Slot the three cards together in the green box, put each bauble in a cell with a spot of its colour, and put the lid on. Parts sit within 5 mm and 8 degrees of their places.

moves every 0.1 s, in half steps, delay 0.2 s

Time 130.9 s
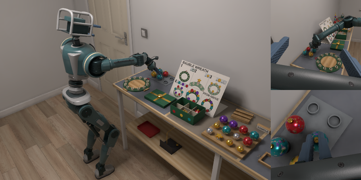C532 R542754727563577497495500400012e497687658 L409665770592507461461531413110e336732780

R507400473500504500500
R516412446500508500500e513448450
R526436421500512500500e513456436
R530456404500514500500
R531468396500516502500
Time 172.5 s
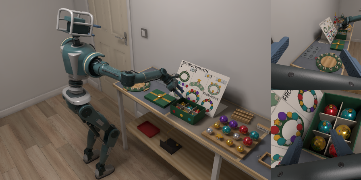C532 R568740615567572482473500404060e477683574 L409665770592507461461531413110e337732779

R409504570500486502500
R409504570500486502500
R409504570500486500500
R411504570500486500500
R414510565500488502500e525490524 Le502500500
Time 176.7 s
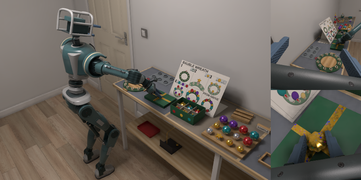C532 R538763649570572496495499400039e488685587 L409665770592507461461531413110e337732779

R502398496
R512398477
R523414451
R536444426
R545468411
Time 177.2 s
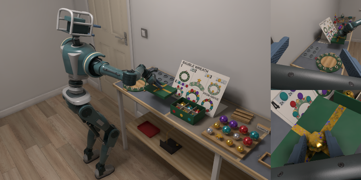C532 R540738644570572496496499400039e479682576 L409665770592507461461531413110e337732779

R550482402
R550482400
R548484400e450518469
R548484400e459518476
R548484400e466516481
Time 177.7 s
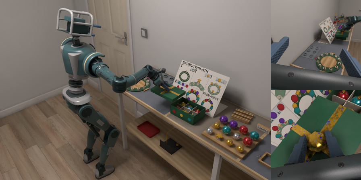C532 R552732618570572496495499400039e464686564 L409665770592507461461531413110e337732779

R548482400
R548482400
R548484400
R548486400
R548494404
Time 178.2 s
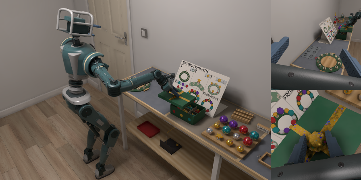C532 R565728591570572497495500400039e458688561 L409665770592507461461531413110e337732779

R542524417
R531552434
R516562462e511504507
R505554485500500500500
R500530500
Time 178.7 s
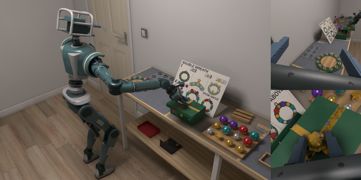C532 R574736571570572496495499400039e461687563 L409665770592507461461531413110e337732779

hold
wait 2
R500500500
R502500504
R508498523500500502500
R519494548499500506500
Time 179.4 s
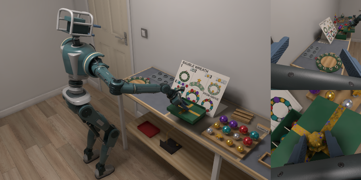C532 R574740571570572497495500400039e462687563 L409665770592507461461531413110e337732780

R530490571499502508500
R533490583497502510500
R531494581497500508500
R527498568499500508500
R517510543
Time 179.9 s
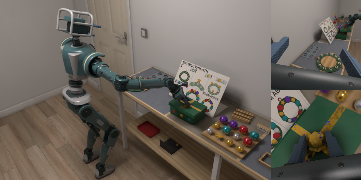C532 R580738587565576495495498400039e474683572 L409665770592507461461531413110e337732780

R508522519
R502532504
R500530500
R494518503
R490506501
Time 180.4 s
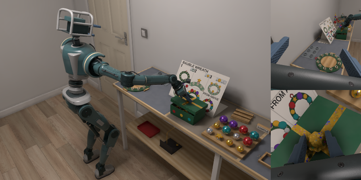C532 R584743595563578495495498400039e479683576 L409665770592507461461531413110e337732780

R490502501
R492500501
R492502501500500498500
R494504499501500494500
R494508499501500492500
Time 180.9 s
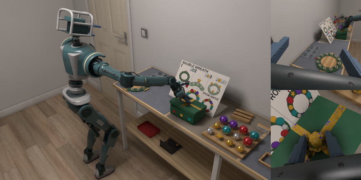C532 R582745595563577495495498400039e478683575 L409665770592507461461531413110e337732780

R494512499501500490500
R496514500501500490500
R498512500501500494500
R500506500
R500502500
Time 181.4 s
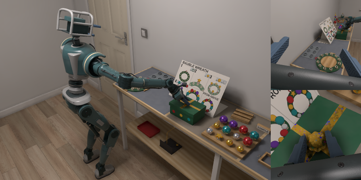C532 R581747595569572496495499400039e476684573 L409665770592507461461531413110e337732780

hold
hold
R500506500500500498500
R502514500
R502518500
R502516500
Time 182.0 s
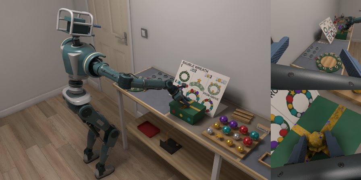C532 R581749595570571496495499400039e476684573 L409665770592507461461531413110e337732780

hold
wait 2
R500504500
R500502500500500502521
R500500500
hold
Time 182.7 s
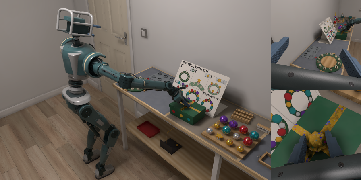C532 R581751595570571496495499400039e477684573 L409665770592507461461531413110e337732780

hold
R500496500
R500472500
R500442500
R498412498
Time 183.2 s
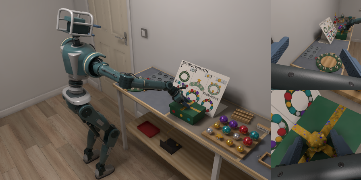C532 R581750595570572496495499400060e476684573 L409665770592507461461531413110e337732780

R492398501
R472396501
R452406503
R428428502e448524465 Le500498500
R416452503
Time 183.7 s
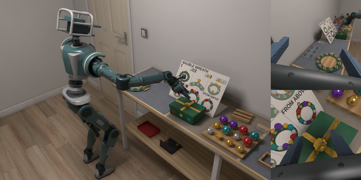C532 R577726596570572496495500400060e468684567 L409665770592507461461531413110e337732780

R424476504
R442492502500500500500
R468500501
hold
hold
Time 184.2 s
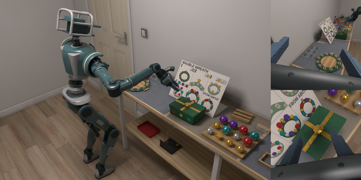C532 R559716596570571496495500400060e456690560 L409665770592507461461531413110e337732779

hold
R500500502
hold
hold
R500500502
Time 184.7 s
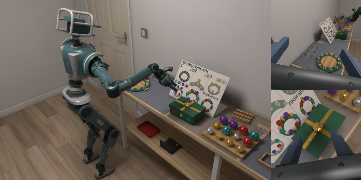C532 R558717596570571496495500400060e456690560 L409665770592507461461531413110e337732779

hold
hold
hold
hold
hold
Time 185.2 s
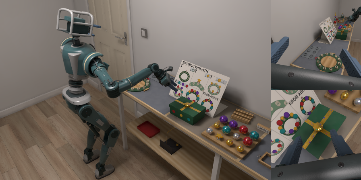C532 R558717597570571496495500400060e457690561 L409665770592507461461531413110e337732779

done
